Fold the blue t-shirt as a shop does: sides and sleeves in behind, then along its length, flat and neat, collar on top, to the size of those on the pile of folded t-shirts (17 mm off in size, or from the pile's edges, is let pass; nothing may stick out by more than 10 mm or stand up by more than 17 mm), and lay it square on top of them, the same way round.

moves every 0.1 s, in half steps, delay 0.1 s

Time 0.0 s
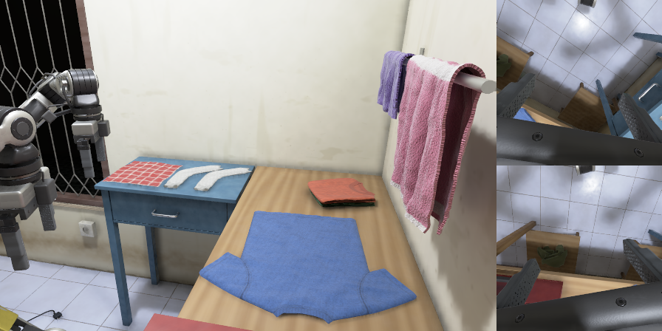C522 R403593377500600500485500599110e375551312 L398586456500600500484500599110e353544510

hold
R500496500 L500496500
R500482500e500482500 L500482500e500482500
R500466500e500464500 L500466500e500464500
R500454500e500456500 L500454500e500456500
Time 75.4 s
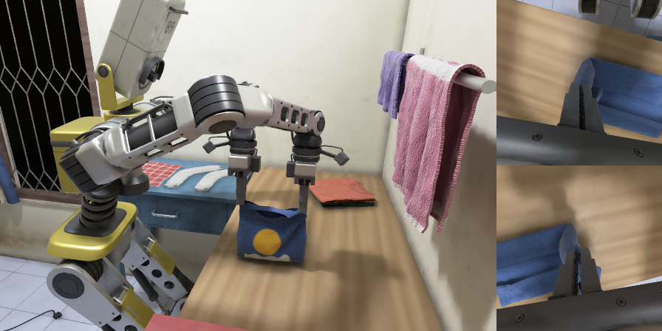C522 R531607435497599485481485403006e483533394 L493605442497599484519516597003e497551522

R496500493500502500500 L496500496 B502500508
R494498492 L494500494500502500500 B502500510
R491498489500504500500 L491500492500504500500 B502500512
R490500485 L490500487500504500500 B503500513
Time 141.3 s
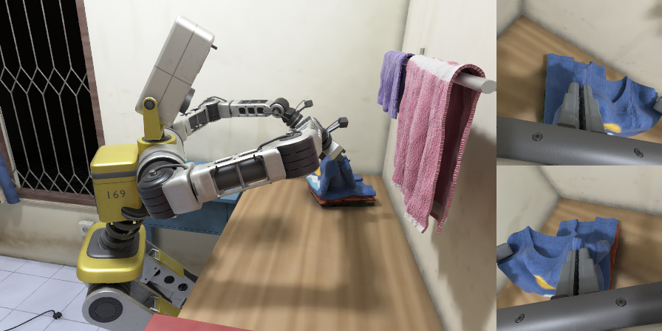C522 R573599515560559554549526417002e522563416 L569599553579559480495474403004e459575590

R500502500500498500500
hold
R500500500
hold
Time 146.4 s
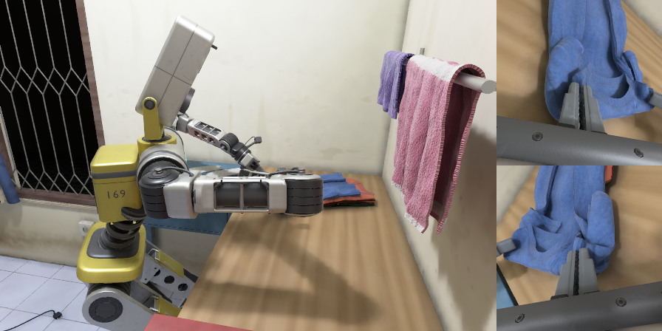C522 R525634505552558563555534424002e525581407 L520634546575558468487465407004e418587599

R499510501 L499510499
R494508500501500501500 L496506499499502501500
R491506497501502504500 L491504497497502503500
R489506497 L489504497
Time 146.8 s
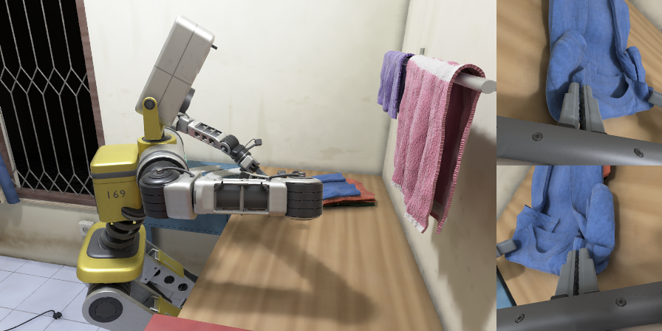C522 R524636505551559563554536424002e525583407 L519636546573559467487464408004e418587599

R486504497501502501500 L484506499497502500500
R483504497501502501500 L483504497496502501500
R480502498501502504500e499504507 L480502495497502503500
R479502496e501500504 L479502496
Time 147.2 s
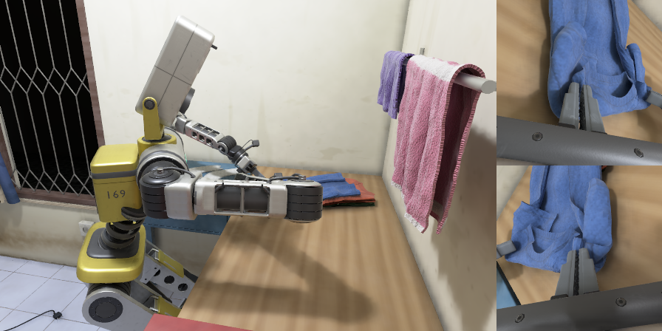C522 R521637505551559563552537423002e525585408 L516637545572559465486462408004e415587599

Re501498501
L496502499
R500500500
hold
hold
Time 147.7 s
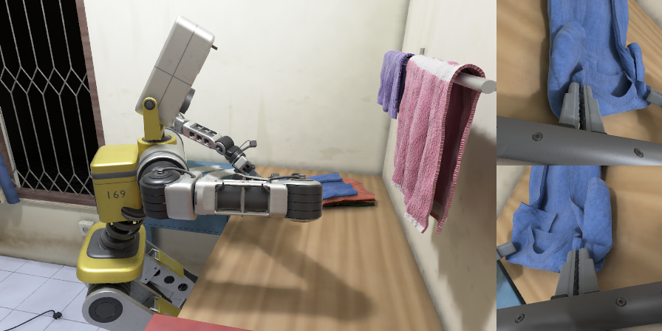C522 R519637504550559563551538423002e525585409 L514637545572559464486462409004e413587599

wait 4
R503502497500500500510 L501500504499500501510
R505502491500500500516 L503502511499500501515
R508502489 L503502514
R507502487500500500509 L500502511500500500509
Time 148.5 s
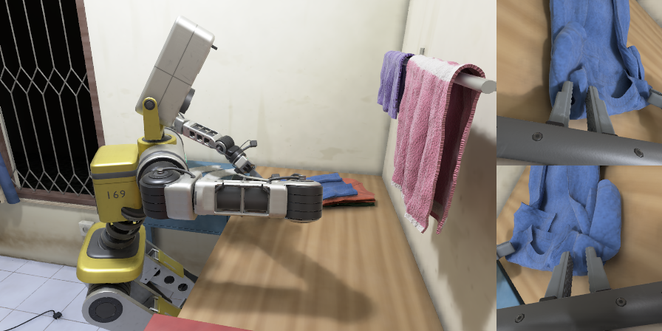C522 R520637503550559563551538423018e525585408 L514637546572560464486462409019e413587598

R505502489 L500502511
R503500489 L499500513
R501496487499502501500 L496494513501498501500
R500488486494504503504 L493488513504496504504
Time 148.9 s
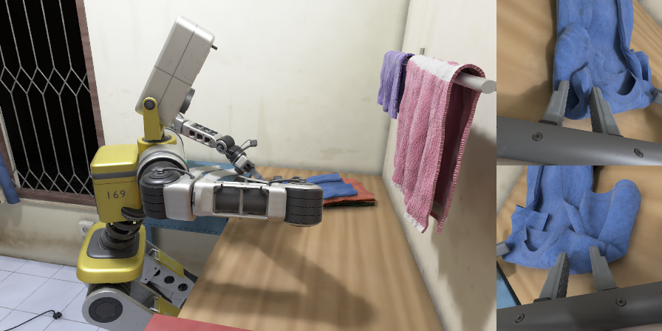C522 R521638501550559563551538423027e524585404 L514637549572560464486461409028e411587598

R497478486493506504500 L492478514504496507500
R496470487494506503500e499462501 L492472514503496506500
R496468487494506503500 L493468510504494504500
R497470492493506504503 L494468506504494507503
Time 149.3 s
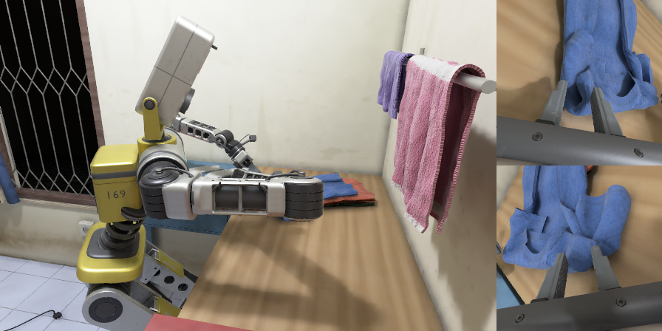C522 R520633498551563559547536420031e524580403 L512633552570563468491463407032e408587598

R500470497487508507500 L499468501509496511500
R503470503483510509500 L500470500512496514500
R503470506482510510500 L501472499513494515500
R504470507482510510500 L503470494513494518500
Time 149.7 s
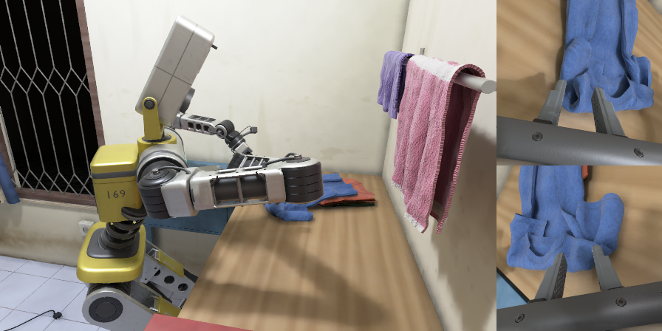C522 R520626497551570549541531414034e523571407 L512626553566570475497469405035e410586598

R507468510482512510500 L505468491513494518500
R507468513482512510500e491460536 L508468491514494517500
R509468517480510512500e489462540 L508468489513494515500e562472499
R509470517482510510500 L510470487513496515500
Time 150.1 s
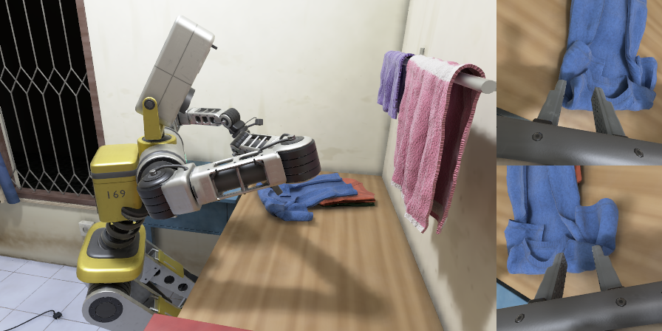C522 R521619499549580535531521407034e522563414 L513619551557581486505479402035e422583599

R503482511490506507500 L507480493507498510500
R501494504
hold
L500502500500500500500
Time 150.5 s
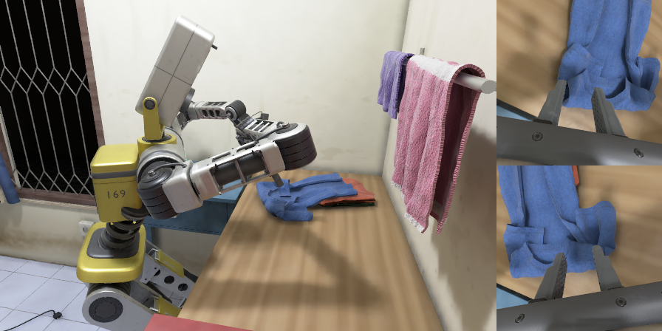C522 R522615501545585525526515404034e520559420 L514615549551585491508485401035e430579599

R504500501 L506500500
R528498505501500496500 L528498502500500497500
R554494510503500494500 L554494507500498494500
R567494514503500494500 L565494510501498493500
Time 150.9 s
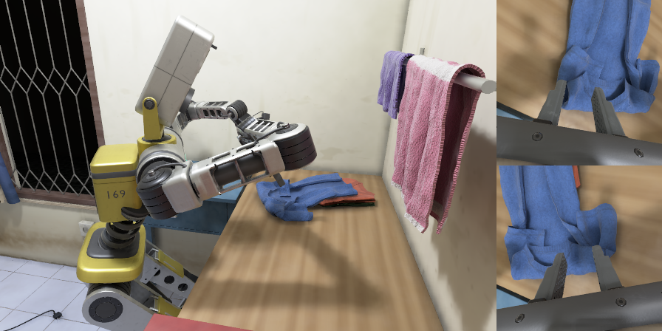C522 R525615502546585526526515405034e521559419 L517614550552585491508485401035e432578599

R567494514503498491500 L565494510500498492500
R565496513503498491500 L564496509500498492500
R562498513504498493500 L562498510500498492500
R562498513504500493500 L562498510500498492500
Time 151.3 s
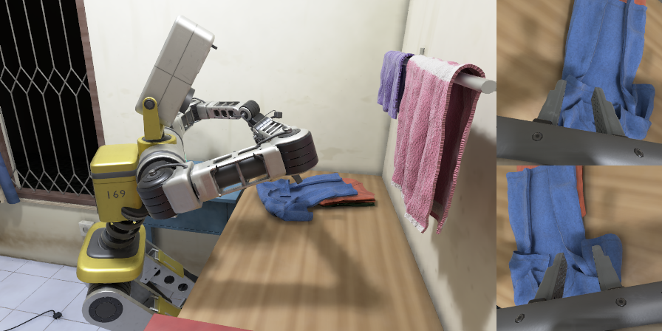C522 R539614505550582528527516405034e522562418 L531613552557582492509485402035e441578597

R561498512501500493500e500504506 L562498510500498492500
R558500512501498493500e502504507 L561498509500498492500e532494487
R557498513504498493500e503510506 L558500509500498492500
R555502512504498493500e504514507 L557500510
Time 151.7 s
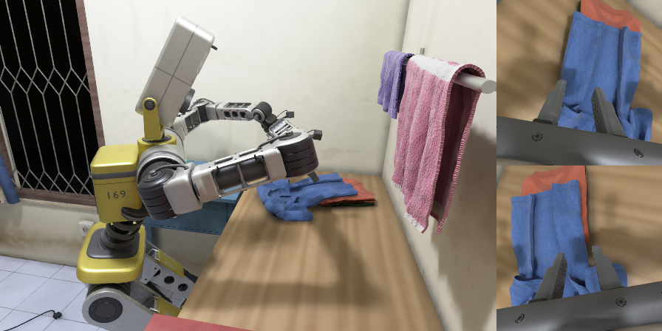C522 R553613508554578530529516406034e522564419 L545613554561579493509484402035e450577595

R555504512503498494500e503514508 L557504510501500496500
R555506512501498496500 L557506507500498494500
R554508510501498496500 L554510507500498494500
R554508510503498494500 L555510509500500494500
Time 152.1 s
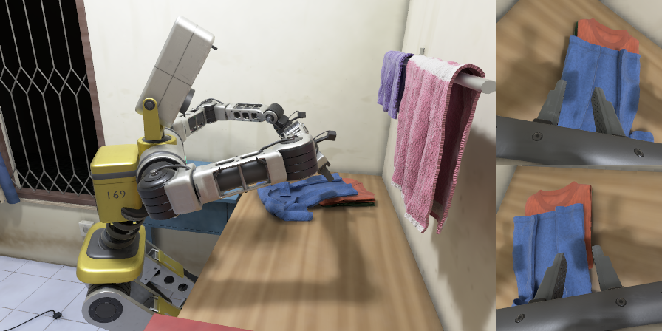C522 R566614510557576532531516406034e523567422 L558614556565576494510484402035e458578591

R554512510504498496500 L555512509500500494500
R551516510504498496500 L553516509500498494500
R551518510501498496500 L551518508500498494500
R551518510501496496500 L551518508500498494500
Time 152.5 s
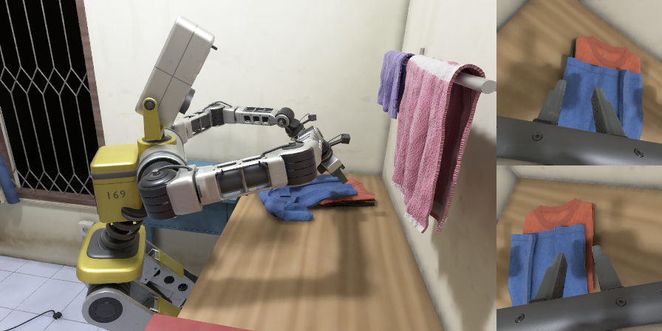C522 R578617512559573535533517407034e524572425 L570617558567574494510483402035e465580587

R548520510503496494500 L551520508500498494500
R547522509503498494500 L551522508500498494500
R543522508501498496500 L545522508501498496500
R527514504 L528514505
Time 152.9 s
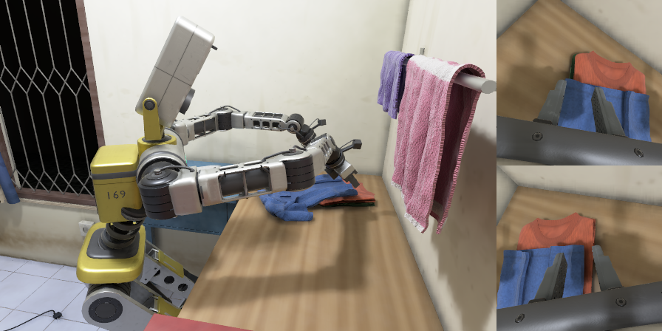C522 R589622515561571537536517408034e524577430 L581622560570571495510483402035e473583582

R509502503501500499500
R499498501
hold
R500502500 L499500501
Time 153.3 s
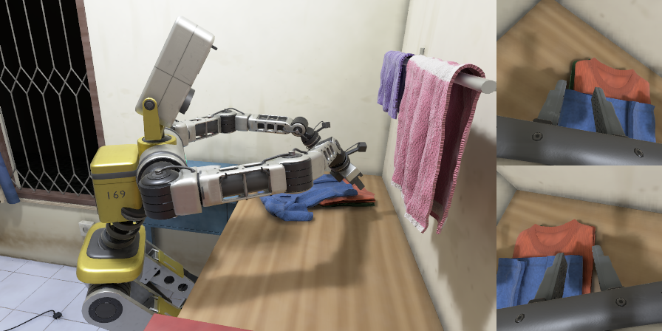C522 R592623515561570538537517409034e524579432 L585623560571570495511483402035e476584579

R494508506 L493508504
R487518510 L487516504
R486522512 L486518506e486502512
R489520509500500500497 L487516504499500499497e486502512
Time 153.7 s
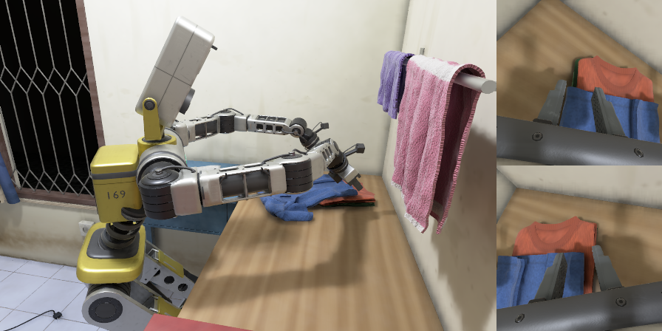C522 R591625517561570538536517409034e523580432 L583625561571570496511483402035e474585581

R492518509 L492516503e489504509
R494518506 L494518503
R497514503 L497514500
R499514501 L499514499
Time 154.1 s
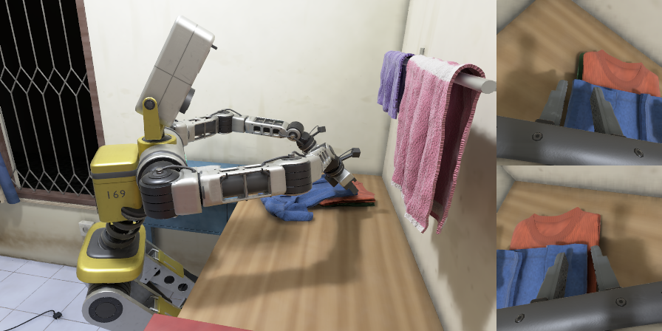C522 R589629518561570537536517408031e523582434 L581629562572570495510483402032e472586582

R500512500 L500512500
R500512500 L500512500
R500510500 L500510500
R500510500500500500494 L500510500501500501494
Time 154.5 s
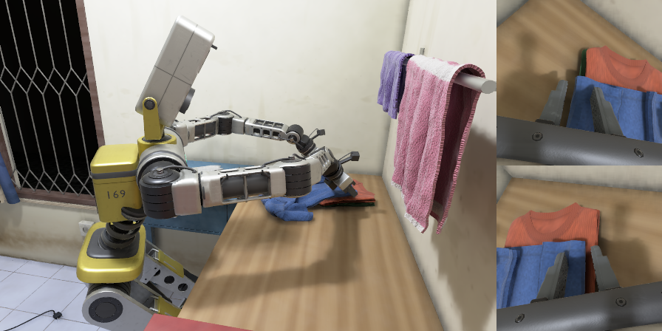C522 R588632518561570538536517408031e523583434 L581631562571570495510482402032e472587582

R499506501 L501506499
R499502504500500500495 L500502494500500500489
R499498504 L500500494
R497498506500500500495 L500500494500500500495
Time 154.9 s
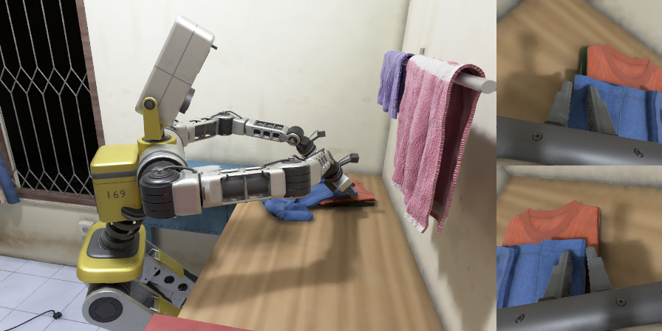C522 R588633519561570538536517409020e523584434 L581633561571570495511483402021e473587582

R497498506 L501498493
R497500506500500500495 L501498493500500500494
R499500504 L501498493
R499500504500500500497 L500498494500500500497
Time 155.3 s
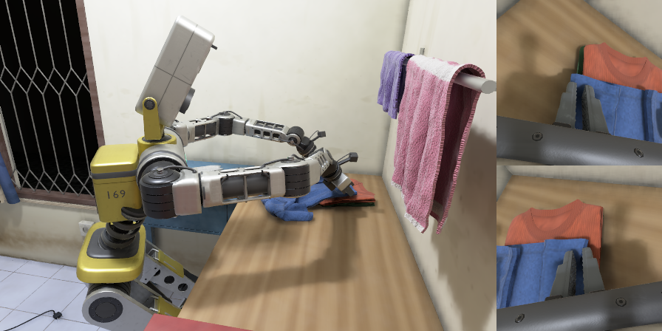C522 R588633520561570538537517409010e523584435 L581633560571570495511483402010e473587582

R497498506 L501498496
R497498506500500500495 L501500496500500500495
R499498507 L501500493
R497500506
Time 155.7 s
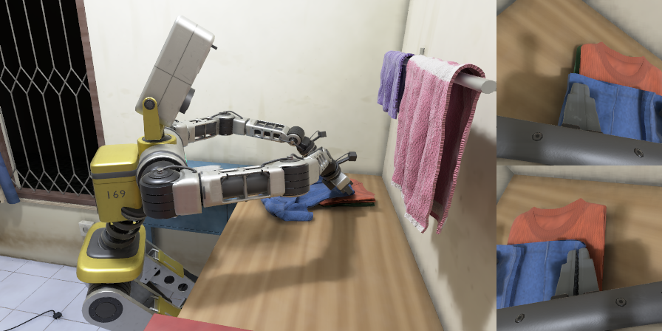C522 R587633521561570538536517408002e523584436 L582632559571570495511483402000e474587581

L500498497
hold
hold
R501500501
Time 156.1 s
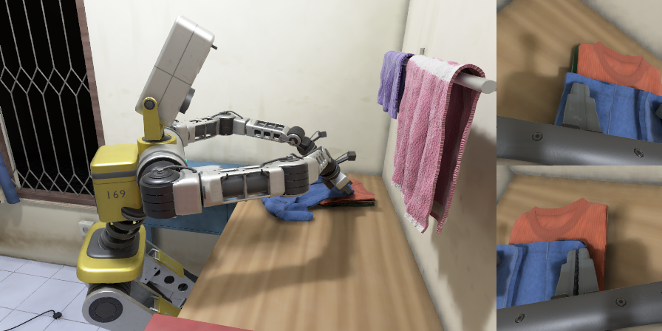C522 R587633522561570537536517408002e523584437 L582632558571570495511483402000e474587581

hold
hold
L499496507496502499511
L499490513494504497522
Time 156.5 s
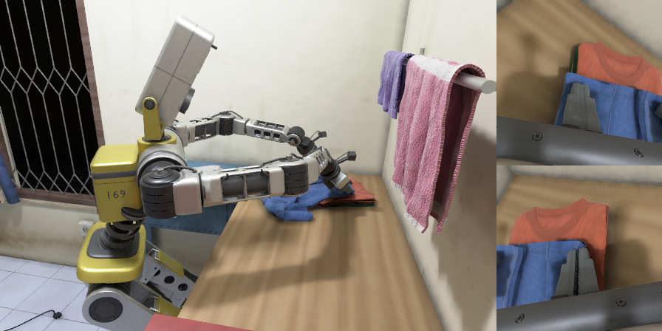C522 R587633522561570538536517408002e522584437 L582632558571570495510483402000e474587581

L500490514493504496500
L500496511491504497507
L500502511491502497500
L500504508491502497507
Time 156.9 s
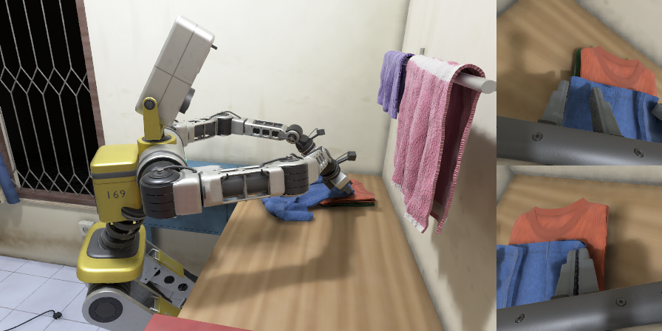C522 R587633522561570538536517408002e522584437 L581630561573568489507476403029e472588583

L500506506493504499500
L500508506493504499500
L500510503
L500510500
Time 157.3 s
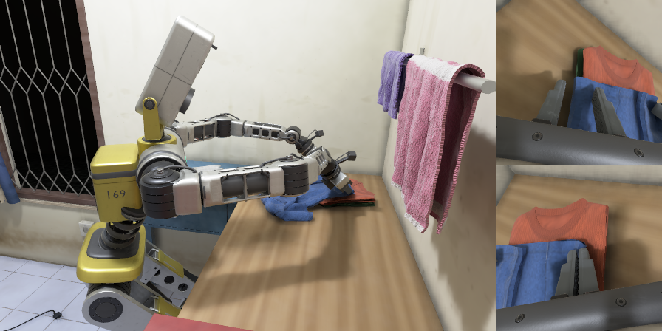C522 R587633522561570538536517408002e522584437 L581632562573566483505471404036e470590584

L499508499
L500508500
L500508500
L500508497500500500494
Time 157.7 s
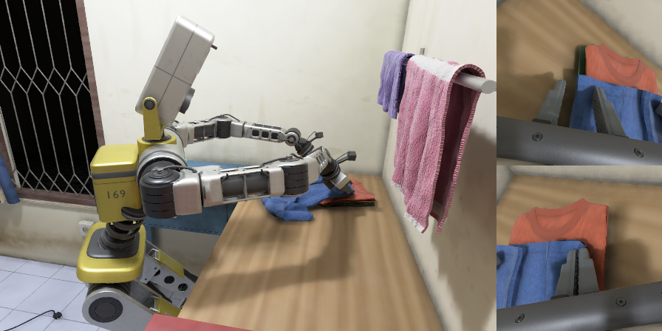C522 R587633522561570537536517408002e522584437 L581634562573566483505471404036e470591584

L501504496
L500500494500500500494
L500498494
L500498494500500500494
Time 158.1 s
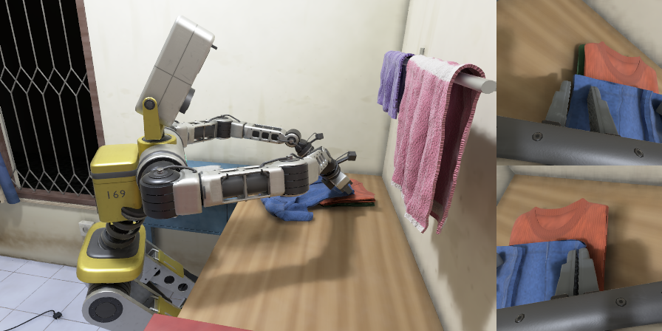C522 R587633522561570537536517408002e522584437 L581635561573566483505471404024e471591583

L501498493
L501498493500500500494
L500498492
L500498492500500500496
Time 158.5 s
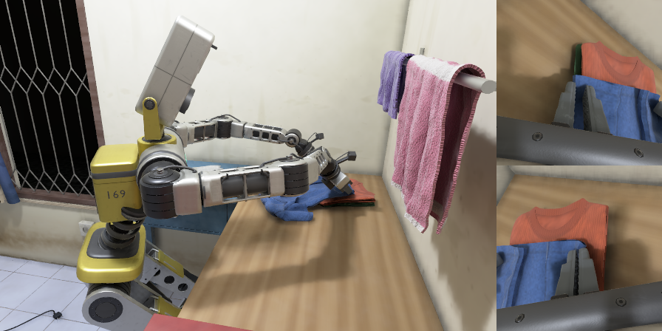C522 R587633522561570538536517408002e522584437 L582634560573566484505471404012e471591583

L501498493
L500498494500500500495
L500498494
L500498494
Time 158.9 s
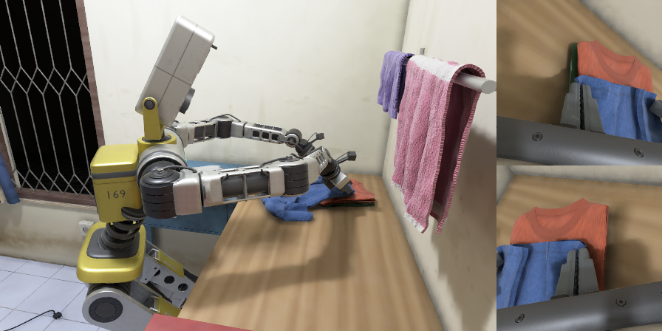C522 R587633522561570538536517408002e522584437 L582634558573566484505471404002e471591583

hold
hold
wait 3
R503496494 L503496494
R505492489 L507494490
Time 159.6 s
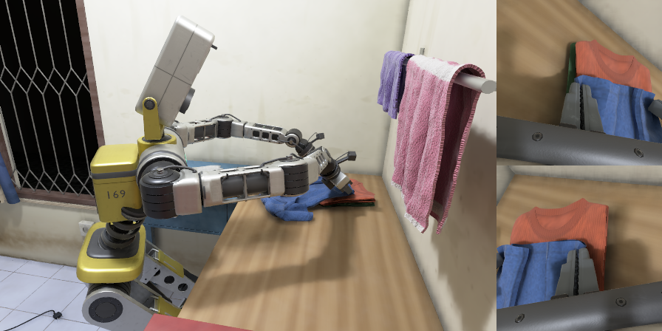C522 R587633522561570538536517408002e522584437 L582633558573566484505471404002e471591583

R510492487 L511492488
R513494490 L511492491
R514494491 L511494494
R513496493 L513496496
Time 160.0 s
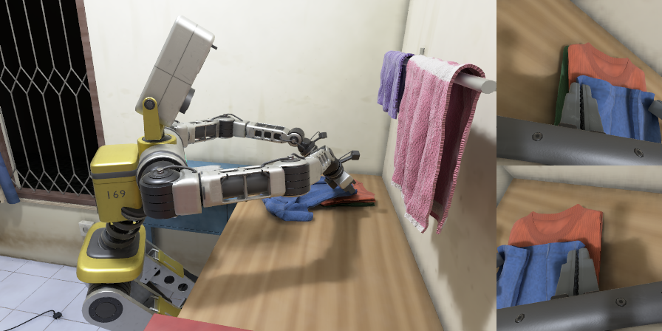C522 R589631519561570538536517409002e523583435 L584632555573566484505471404002e473590581

R515498495 L516498498501500499500
R518500498500500497500 L518498498500500497500
R520500500 L520500500500500497500
R523500500500500497500 L521500501501500496500
